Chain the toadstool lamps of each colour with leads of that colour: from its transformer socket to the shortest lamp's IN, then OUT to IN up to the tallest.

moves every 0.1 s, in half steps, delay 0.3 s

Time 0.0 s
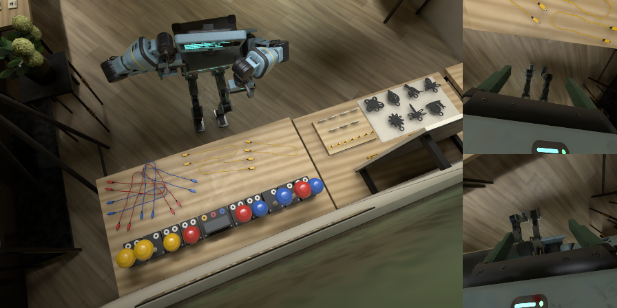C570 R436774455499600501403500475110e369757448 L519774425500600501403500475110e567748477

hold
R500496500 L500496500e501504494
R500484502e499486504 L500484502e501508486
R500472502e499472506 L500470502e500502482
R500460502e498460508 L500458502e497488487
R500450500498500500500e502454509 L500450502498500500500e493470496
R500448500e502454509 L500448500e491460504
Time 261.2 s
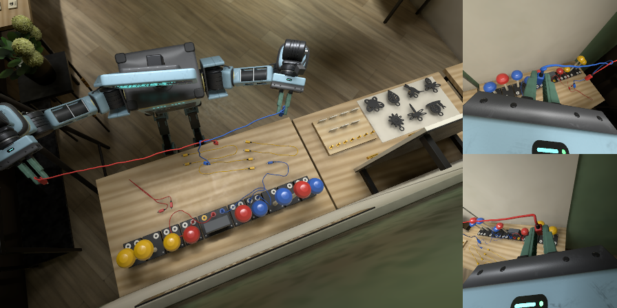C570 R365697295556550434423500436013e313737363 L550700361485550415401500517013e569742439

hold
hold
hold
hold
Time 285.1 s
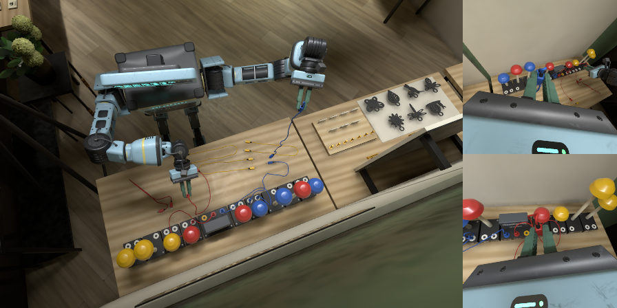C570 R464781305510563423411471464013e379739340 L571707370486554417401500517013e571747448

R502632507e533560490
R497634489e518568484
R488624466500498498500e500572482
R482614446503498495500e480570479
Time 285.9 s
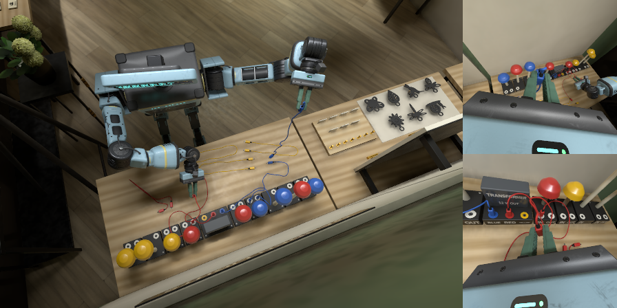C570 R465822308505558419415460466013e393755339 L571707370486554417401500517013e571748447

R480524440509500471500
R481522444509500473500
R485524453508500477500
R487518460505500481500
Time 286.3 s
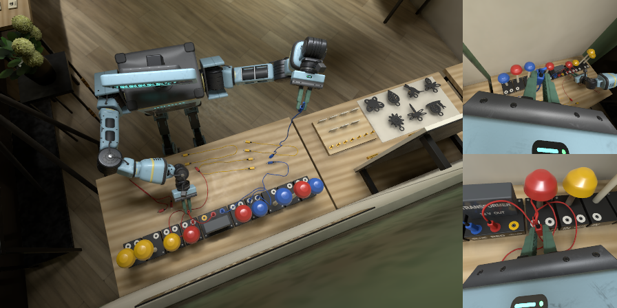C570 R459830290517563424409481464013e380763335 L571707370486554417401500517013e571748448

R489514471503500488500
R493510480502498492500
R497504489
R499502496500500498500
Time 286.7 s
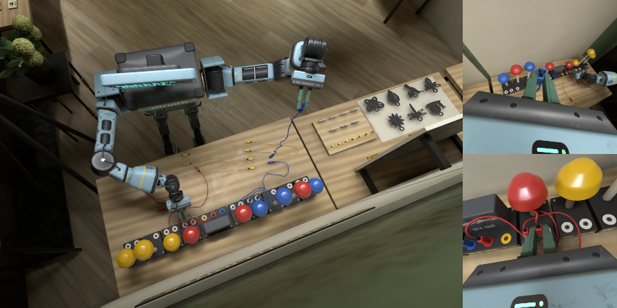C570 R455835280527563427407497463013e371769335 L571707370486554417401500517013e571748448

hold
hold
hold
hold
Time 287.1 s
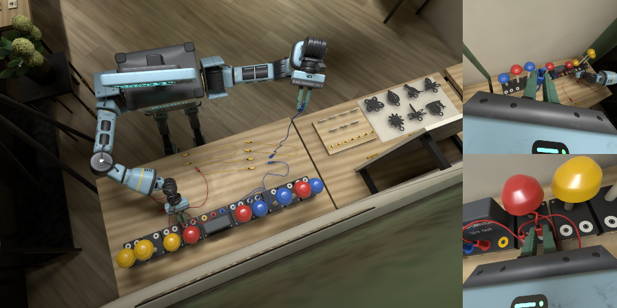C570 R455836278529563428407500463013e369771335 L571707370486554417401500517013e571748448

hold
R500506498498500500500
R501510496496500499500
R499512496e506504499
R499512498
R500510500
R500512502
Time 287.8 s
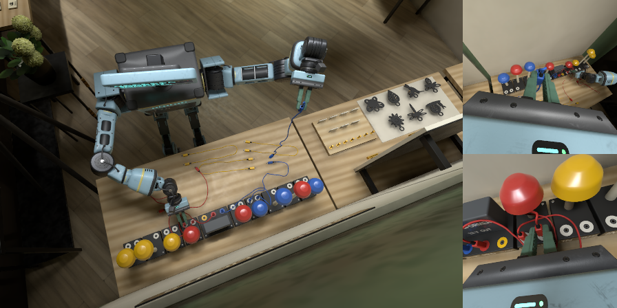C570 R455837278529562427407500463013e369772335 L571707370486554417401500517013e571748448

R500516502
R500524502502500500500
hold
R499524504505500503500
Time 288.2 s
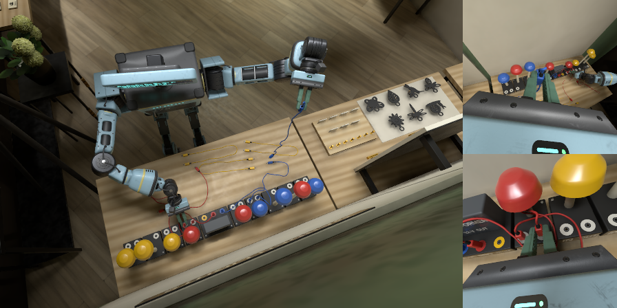C570 R455839278529561427407500463013e370773335 L571707370486554417401500517013e571748448

hold
hold
hold
hold
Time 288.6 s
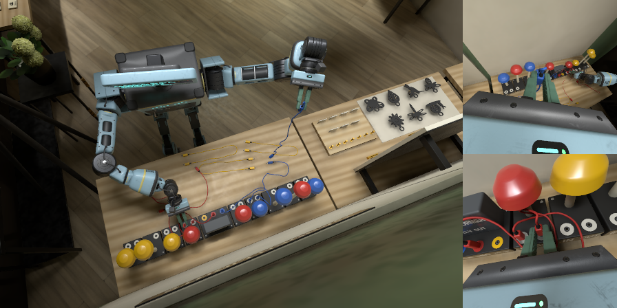C570 R455841277529561426407500463013e370775335 L571707370486554417401500517013e571748448

hold
R499526504506500501500
R499536504
R499542504508500502500
R499544506
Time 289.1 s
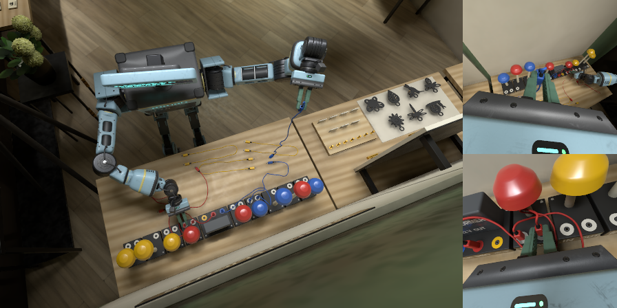C570 R455841277529561426407499463013e370775335 L571707370486554417401500517013e571748448

R499546506
hold
hold
R499540504
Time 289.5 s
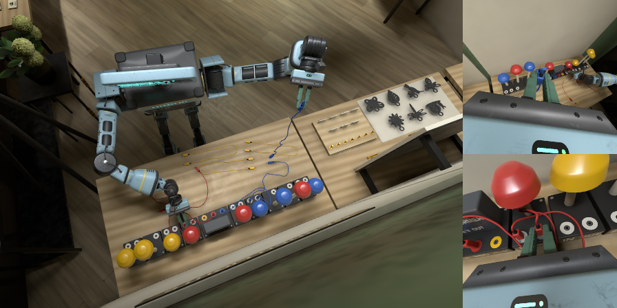C570 R455842278529560425407500464014e370776335 L571707371486554417401500517013e571748448

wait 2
R500530502e508500500 L493500486503504497500
R500520502507498504500e506494499 L483498477504506491500
R502510500505498503500 L471496466506508485500
R502500500503498503513 L462494462506512483500
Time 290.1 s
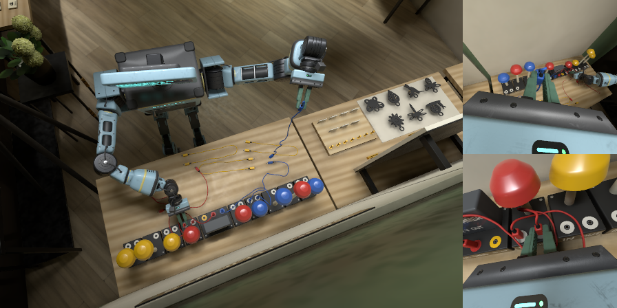C570 R455842278529560425407500464013e370777335 L571707371486554417401501517013e571748448

R502500500502500500500 L458496461505514481500
R500496502 L457496463503514478500
R493488513 L457494463501514478500
R485474527502500500490 L457494463501514478500
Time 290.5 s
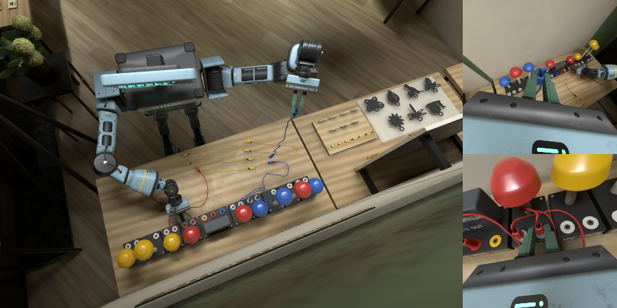C570 R455842278529561426407500463026e370775335 L564706364486559421404511525013e569744442

R469456550505498503500e459458498 L457494463497516477500
R453438567509496504500e438438502 L457494463495516476500
R434428570517496506500e420428509 L457494463493516478500
R416428568524494510500e411422520 L457494463491516477500
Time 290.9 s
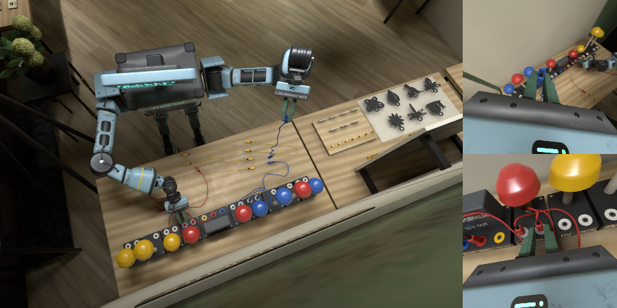C570 R452838282529562427407500463016e368773335 L554705355488562423410527536013e567740434

R406430564528492513500 L457494463491518477500
R401438561530492513500 L457496463489518479500
R395446559530492513500 L457494463485518478500
R391454560530492513500 L459494463484518480500e495500486
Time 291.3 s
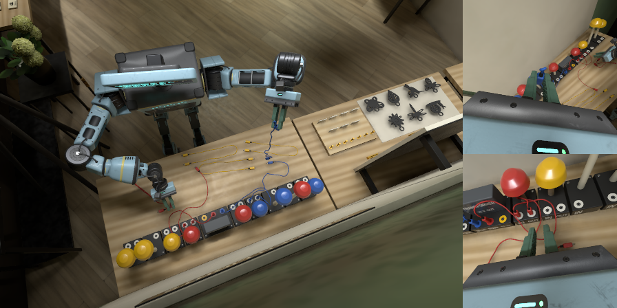C570 R436822297527573437409500460016e351758337 L545703347489560421422544544013e565737429

R389462560530492513500 L459494463482518481500e497502489
R385468561529492515500e410488565 L457494463480520481500
R387478561527492515500e418498567 L457494463485516486500
R391486558527494515500 L457494463488512491500
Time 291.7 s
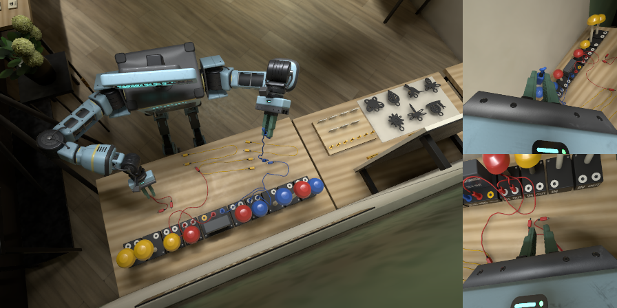C570 R413811310523587456411500454016e328748347 L536702339486553416437561549013e563737424

R406494549525494514500 L457502463
R423496539521494513500 L459510463
R446500528514496510500 L468520470
R468500515507498506500 L480526479
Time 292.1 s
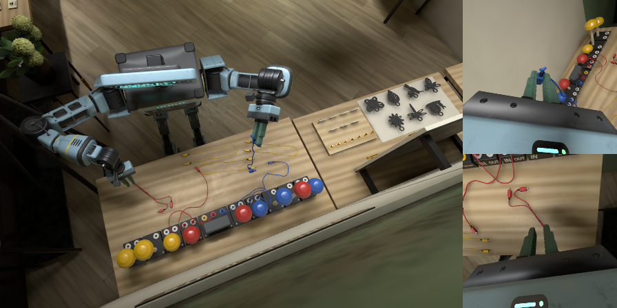C570 R389806322515596476414500450016e310747361 L526701331482545413449572548013e562737420

R486500507503500503500 L488526489
R497500503502500500500 L497524497
L502520500
L502516500
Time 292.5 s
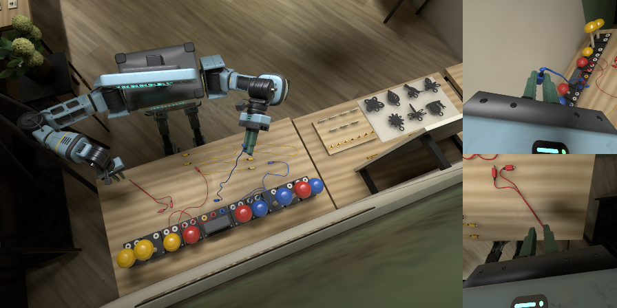C570 R378806327510598484415500447016e303751368 L520706325482545413449572548013e560738415

L500514500
L500514500
L500514500
L500514500
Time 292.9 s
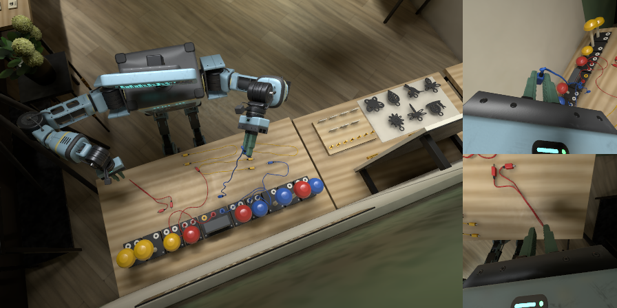C570 R378806328510598485415500447016e302751369 L520710325482545413449572547013e561741416

L500514500
L500514500
L500514500
L500512500
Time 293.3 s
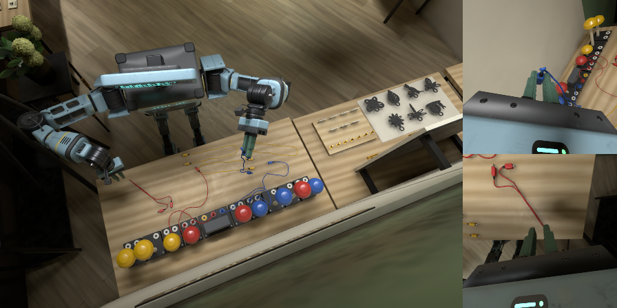C570 R378806328510598485415500447016e302751368 L520713325482545413449572548013e562742417

L500506500
L500502500
hold
hold
